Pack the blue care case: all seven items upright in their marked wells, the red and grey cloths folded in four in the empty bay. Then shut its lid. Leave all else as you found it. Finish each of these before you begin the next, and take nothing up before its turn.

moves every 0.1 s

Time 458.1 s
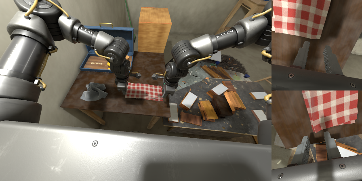C559 R547627324500600500510500600031e598523320 L485627330501600500490501400031e431529338 E505558

hold
hold
R500499499 L500498499
R500494499e499493500 L500493499e501493500
R500486500e499485500 L500486500e501486500
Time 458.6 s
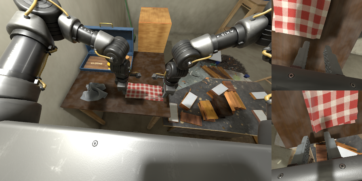C559 R547627324500600500510500600031e598522320 L485626330501600500490501400031e431528338 E505558

R500478500e500478500 L500479500e500479500
R500473499e501474499 L500473500e500475500
R500470499e501472498 L500469500e499472499
R500474500e500475499 L500474500e500475499
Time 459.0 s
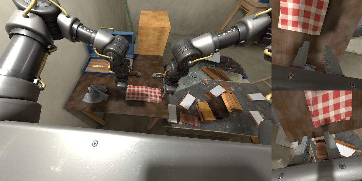C559 R547625324500600500509500600031e598521320 L485625330501600501490501400031e431528337 E505558

R500477500e500478500 L499478499e500478500
R500479500e500479501 L500479500e501479500
R500477501e500477500 L500477500e500477500
R500478500e500477500 L500478500e501477500
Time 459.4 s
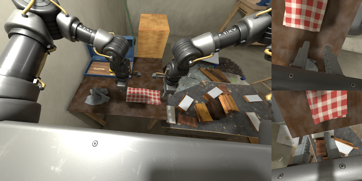C559 R547625324500600500510500600031e598521320 L485625330501600501490501400031e431527337 E505558

R500477500e499477500 L500478499e500477500
R500478499e500478500 L500478500e500478500
R500478500e500478500 L500478500e500479500
R500481500e500481501 L500480500e500480501
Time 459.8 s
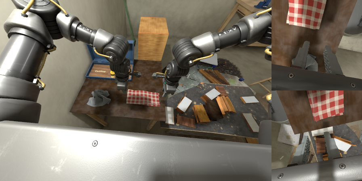C559 R547625324500600500509500600031e598521320 L485625330501600501490501400031e431527337 E505558

R500486500e499485502 L500486500e501485501
L500493500
hold
hold
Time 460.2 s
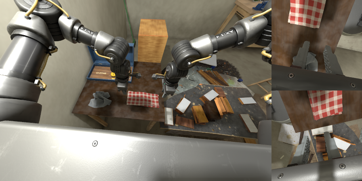C559 R547627324500600500510500600031e597523320 L485627330501600501490501400031e431529338 E505558

hold
hold
hold
R500499500 B500500496
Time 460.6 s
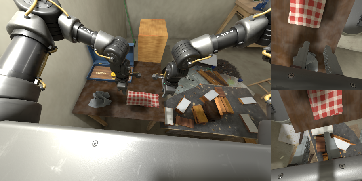C559 R547627324500600500510500600031e597523320 L485627330501600501490501400031e431529338 E505558

B500500486
B500500472
B500500458
R503500499 B500500445
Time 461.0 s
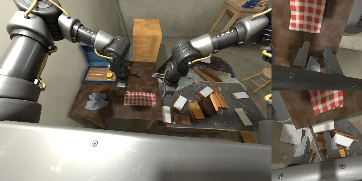C559 R547626324500600500510500600031e598522320 L485627330501600501490501400031e432528338 E505558

L503500499 B500500436
B500500431
B500500427
L500499500 B500500428
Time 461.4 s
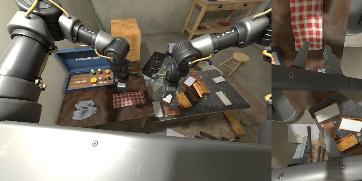C559 R547627324500600500510500600031e598522320 L485627330501600500490501400031e432529338 E505558

B500500432
B500500437
B500500446
B500500457
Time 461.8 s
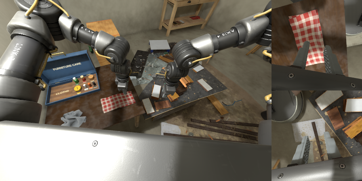C559 R547627324500600500510500600031e598522320 L485627330501600500490501400031e431529338 E505558

L498500500 B500500472
B500500486
R497499500 L497500500
hold
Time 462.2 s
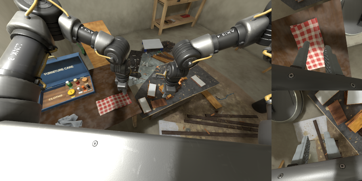C559 R547627324500600500509500600031e597522320 L485627330501600501490501400031e431529338 E505558

hold
hold
R501500500
hold
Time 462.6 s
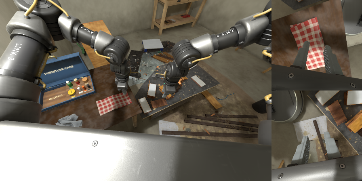C559 R547626324500600500510500600031e597522320 L485627330501600501490501400031e431529338 E505558

hold
E501499
E513499
E539497
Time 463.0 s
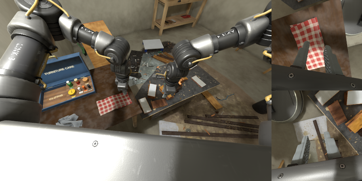C559 R548626324500600500511500599031e599522319 L486627330501600501489501401031e433529338 E506558

E572494
E599492
E611491
E604491
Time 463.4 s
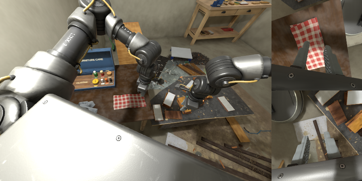C557 R577627301500600500545500589031e622523279 L521627329501600500454501411031e474529356 E526556

E578493
hold
hold
hold
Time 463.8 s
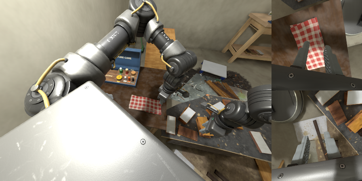C556 R592627279500600500567500574031e630523245 L546627320501600500433501426031e507529358 E542555

hold
hold
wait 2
L499502501500501500500
L497504502500503500500
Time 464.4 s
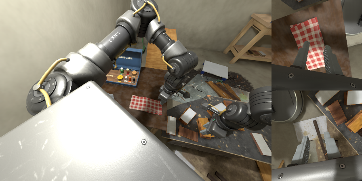C555 R592627278500600500568500574031e630523244 L546628320501600500431501427031e508530359 E542555

L495509504500506500500
L493513506500510500503
L491518509500513500500
L488521511500516500504
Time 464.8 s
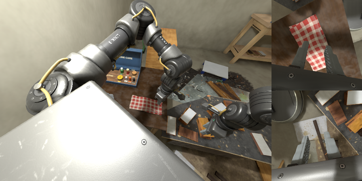C555 R592627278500600500568500574031e630523244 L544632323501600500424500436034e506533360 E542555

L487523512500517500500
L487523512500517500500
L487524512500518500500
L487523511500518500504
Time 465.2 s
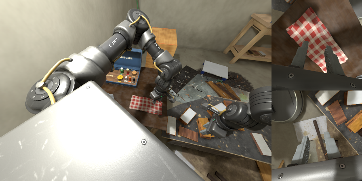C555 R592627278500600500568500574031e630523244 L538643328500600499409500458039e502540364 E542555

L486523511501517500500
L487524512501517500500e490514506
L487524512500518500500e489513506
L487523512500518500504e489514506
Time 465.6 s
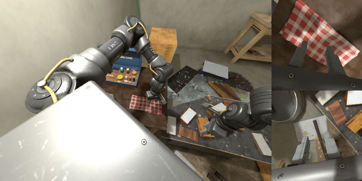C555 R592627278500600500568500574031e630523244 L533652332500600500402500481043e498546366 E542555

L487523512500518500500
L487524511500517500500e485521506
L487524512500517500500e482525506
L487523511500517500503e480526506
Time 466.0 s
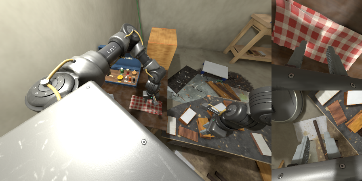C555 R592628278500600500568500574031e630523244 L528662337500600500400500505046e492554369 E542555

L489520510500515500500e484521504
L492515508501512500500
L494510505501508500500
L496506503500505500500
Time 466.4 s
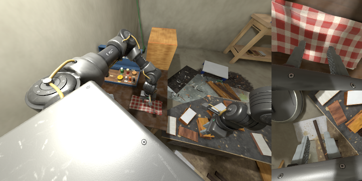C555 R592627278500600500568500574031e630523244 L524668340500600500402500520046e487560370 E542555

L499503501
hold
L500500500
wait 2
L500502499
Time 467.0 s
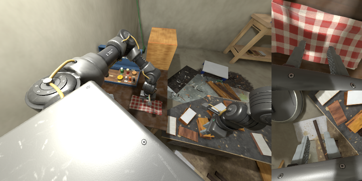C555 R592627278500600500568500574031e630523244 L524668340500600500402500521046e487560370 E542555

L500505499500500499503
L499510499
L499514500501500500504
L499517499
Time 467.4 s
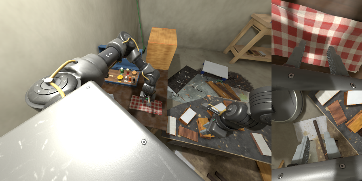C555 R592627278500600500568500574031e630523244 L524672340500600500402500521046e487563370 E542555

L499516499
L499512499e494515499
L500507500e492514500
L500505500e494510500
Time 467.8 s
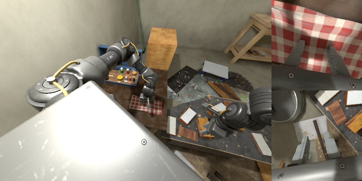C555 R592627278500600500568500574031e630523244 L524677340500600501402500521050e485569369 E542555

L500504500e498504500
L500503500
L500502500
hold
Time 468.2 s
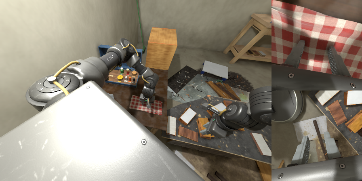C555 R592627278500600500568500574031e630523244 L524678340500600501402500521050e485570369 E542555

hold
L500501500500500500494
hold
hold
hold
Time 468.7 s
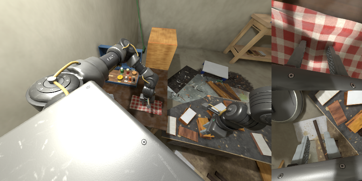C555 R592627278500600500568500574031e630523244 L524678340500600501402500521044e485570369 E542555

L500501500500500500496
hold
L499501500500500500495
hold
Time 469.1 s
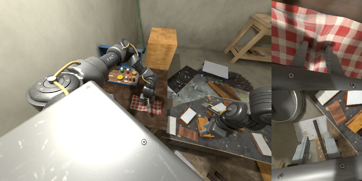C555 R592627278500600500568500574031e630523244 L524678340500600501402500521036e485570369 E542555

L500501501500500500496
hold
hold
hold
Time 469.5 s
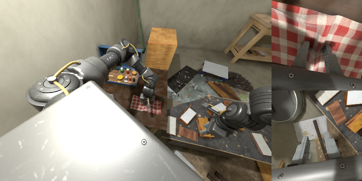C555 R592627278500600500568500574031e630523244 L524678340500600501402500521032e485570369 E542555

L500501500500500500495
hold
hold
hold
L499501501500500500495
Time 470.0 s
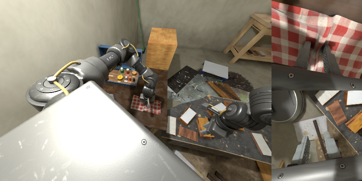C555 R592627278500600500568500574031e630523244 L524678340500600501402500521022e485570369 E542555

hold
hold
hold
L500501500500500500496
hold
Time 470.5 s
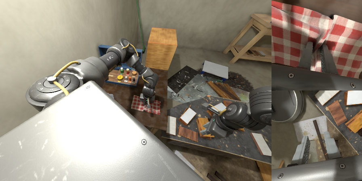C555 R592627278500600500568500574031e630523244 L524678340500600500402500521018e485570369 E542555

hold
hold
L500501501500500500495
hold
hold
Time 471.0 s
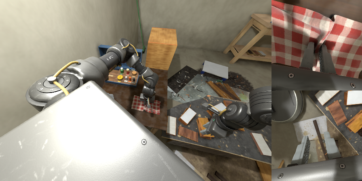C555 R592627278500600500568500574031e630523244 L524678340500600500402500521013e485570369 E542555

hold
L499501500500500500493
L499501501500500500493
hold
hold
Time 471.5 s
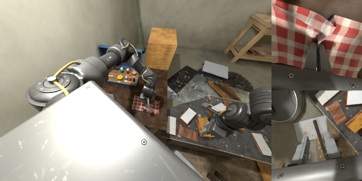C555 R592627278500600500568500574031e630523244 L524678340501600500402500521004e485570369 E542555

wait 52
L500499501
L500495501
L500489500
L500482500
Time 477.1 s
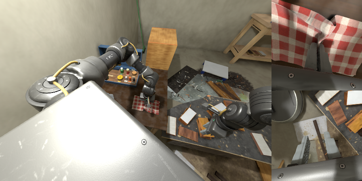C556 R592627278500600500568500574031e630523244 L524675340500600500402500521004e484569369 E542555

L500474500
L499469500
L500466499
L499466500e500473503
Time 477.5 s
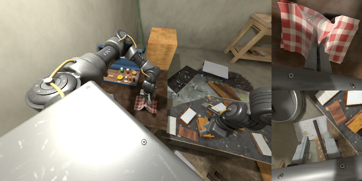C555 R592627278500600500568500574031e630523244 L524663340501600500402501521004e483561371 E542555

L499466501
L498466502
L496466502
L495467503
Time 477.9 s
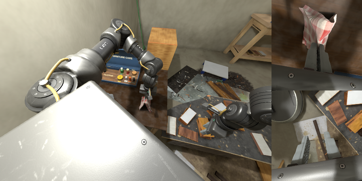C555 R592627278500600500568500574031e630523244 L523649341501600500402501521004e481550372 E542555

L493467504
L493469505
L494472505
L495478503
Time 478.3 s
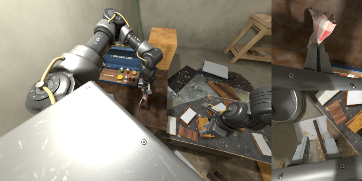C555 R592627278500600500568500574031e630523244 L520637343501600500402501521004e476541373 E542555

L496485502
L498491501
L499496501
Le500495500
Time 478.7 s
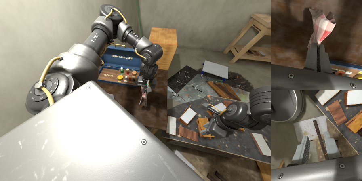C555 R592627278500600500568500574031e630523244 L519634344500600500402500521004e474538373 E542555

L500500500
hold
hold
hold
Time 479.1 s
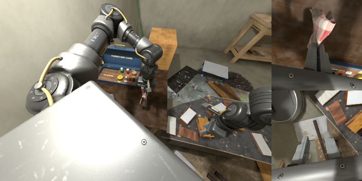C555 R592628278500600500568500574031e630523244 L520634344500600500402500521004e474537373 E542555

hold
hold
L497499502
L492499504
L484499509500500501500
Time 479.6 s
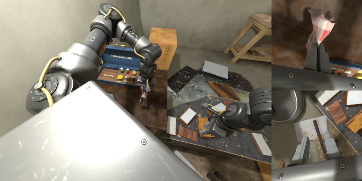C555 R592628278500600500568500574031e630523244 L517634345500600500402500521004e473537374 E542555

L477498514
L468497520501500502500
L461497524501500502500
L457497526501500503500
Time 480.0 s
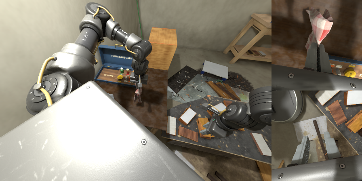C555 R592628278500600500568500574031e630523244 L505633353498600501402498521004e460537375 E542555

L457497526500500503500
L457497526500500503500e453497496
L458497526501500503500e456497494
L458497526501500503500e458499492
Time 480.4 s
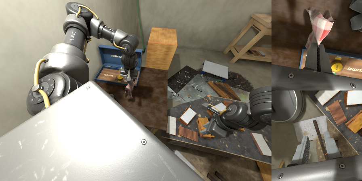C555 R592627278500600500568500574031e630523244 L488632363494600502402494521004e441536373 E542555

L457497526501500503500e456502491
L457497526e458503488
L458497526501500502500
L458497525501500503500
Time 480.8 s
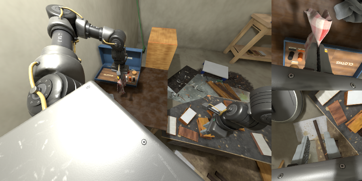C556 R592627278500600500568500574031e630523244 L471630373491600502403491521004e424537369 E542555

L458496526501500503500
L458497527501500503500
L458498528501500503500
L460499531501500505500
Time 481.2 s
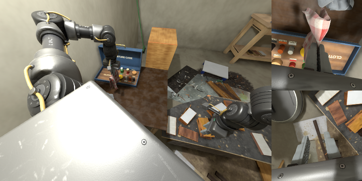C555 R592627278500600500568500574031e630523244 L454629384488599503403487521004e412540364 E542555

L462501533502500506500e493499496
L464503536502500507500e500498500
L466504537502500507500
L467505538502500508500
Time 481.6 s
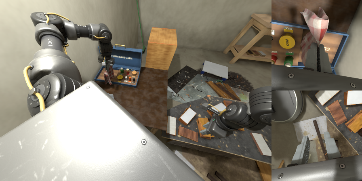C555 R592627278500600500568500574031e630523244 L440631398479598504405479521004e410541363 E542555

L467505538502500508500
L467505539502500508500
L468505539503500507500
L468504539503500507500
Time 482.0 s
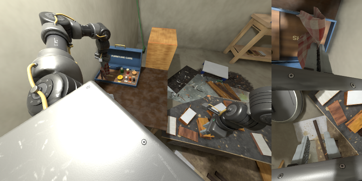C556 R592627278500600500568500574031e630523244 L427633413470595506407469520004e415542365 E542555

L468504539503500508500
L468506539503500509500
L470510537503501508500e527518512
L478516527502501506500e523522508
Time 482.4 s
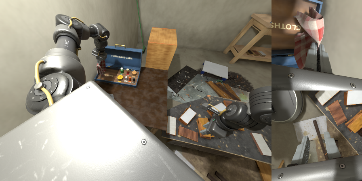C555 R592627278500600500568500574031e630523244 L414636428460591509411459519004e424545370 E542555

L486521515e515524506
L495519507501500502500
L498514502
hold
